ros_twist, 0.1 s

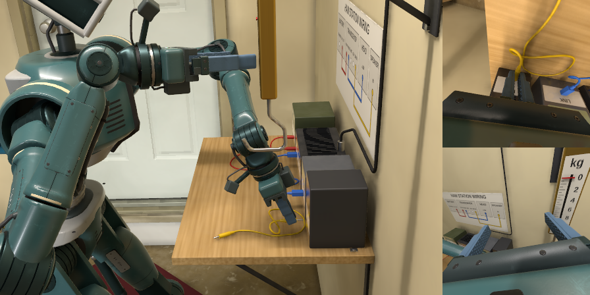R 417 -293 467, 93 37 -7, 37 -91 17, 110. L 510 -99 57, 40 1 -92, -1 100 0, 8. Base. Camera 468 -1054 655, -10 91 -40, 99 8 -6

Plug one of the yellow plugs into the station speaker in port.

right_twist: {linear: {x: 0.000, y: 0.000, z: 0.000}, angular: {x: 0.00, y: 0.00, z: 0.00}}
right_gripper: {position: 0.110}
left_twist: {linear: {x: 0.022, y: -0.004, z: -0.007}, angular: {x: 0.00, y: 0.18, z: -0.01}}
left_gripper: {position: 0.000}
cmd_vel: {linear: {x: 0.000, y: 0.000}, angular: {z: 0.00}}
